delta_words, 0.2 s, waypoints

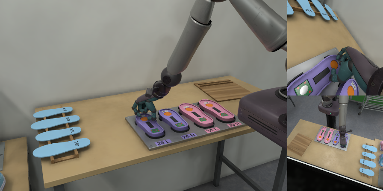R -1 531 983, 0 100 0, -80 0 60, 21, tips 17 22 107, 17 73 108, 7 44 72, -10 42 63, -22 40 57. Base. Camera 555, 0 40 92, 100 1 0

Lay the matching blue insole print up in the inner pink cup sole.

R up 22 open 1t500500500i500500500m500500502r500500502l501499503 B500500500
